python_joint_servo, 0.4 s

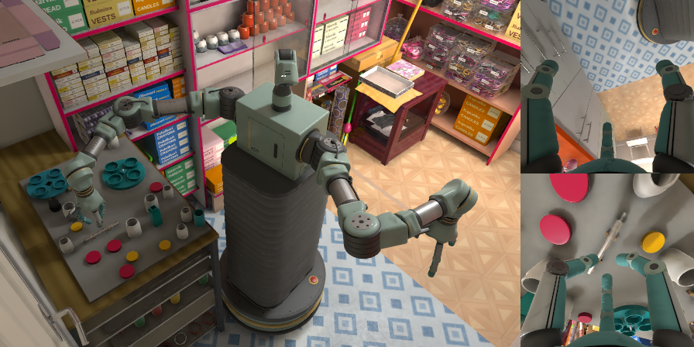R joints 92 42 -108 64 -108 90 -86, 600 -369 78, 0 0 -100, -16 -99 0, 31, tips 0 -23 147, 20 11 146, -20 11 146. L joints 102 41 70 115 36 119 71, 49 608 244, 0 0 -100, 0 -100 0, 142, tips 0 82 147, 71 -41 147, -71 -41 147. Torso joints 353. Base. Camera 949 682 1270, -55 -45 -70, -66 76 3
right.servo_j([1.613, 0.730, -1.889, 1.122, -1.878, 1.569, -1.504])
right.gripper.move(0.031)
right.move_thumb(0.000, -0.023, 0.147)
right.move_index(0.020, 0.011, 0.146)
right.move_middle(-0.020, 0.011, 0.146)
left.servo_j([1.787, 0.715, 1.223, 2.001, 0.629, 2.083, 1.247])
left.gripper.move(0.142)
left.move_thumb(0.000, 0.082, 0.147)
left.move_index(0.071, -0.041, 0.147)
left.move_middle(-0.071, -0.041, 0.147)
torso.move(0.353)
base.move(0.000, 0.000, 0.000)

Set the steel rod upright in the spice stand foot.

right.servo_j([1.538, 0.714, -1.876, 1.092, -1.877, 1.501, -1.483])
right.move_index(0.021, 0.012, 0.147)
right.move_middle(-0.021, 0.012, 0.147)
